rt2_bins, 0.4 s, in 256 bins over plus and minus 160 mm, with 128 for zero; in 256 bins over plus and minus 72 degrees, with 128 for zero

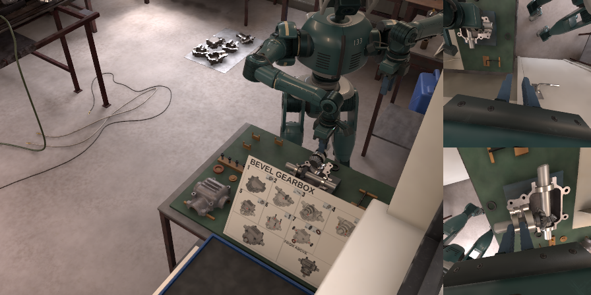R 509 -112 1044, -1 0 -100, 81 -59 -1, 13. L 449 82 1259, 0 -1 -100, -70 71 -1, 22. Base. Camera 1663 -472 2157, -72 0 -69, 1 100 -1

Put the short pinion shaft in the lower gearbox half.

0 129 129 122 128 128 128 254 128 128 128 128 128 128 204 128 128 128
